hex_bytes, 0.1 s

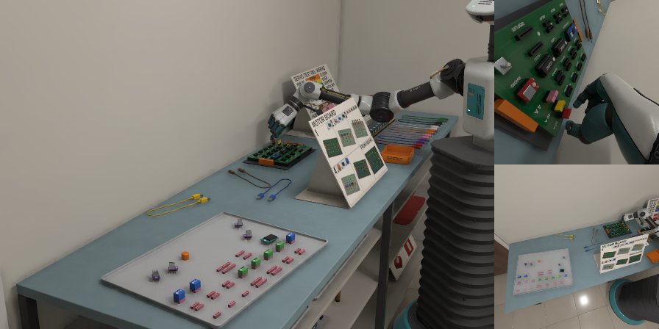R 113 667 2374, -45 86 24, -48 0 -88, 13, tips 14 27 124, 15 67 125, 7 43 70, -10 41 61, -22 39 56. Base. Camera 722, 0 31 95, 100 0 0

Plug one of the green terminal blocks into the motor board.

7E48017DC800800800DD08008008008008008008017FE80F800800800800800800800800800
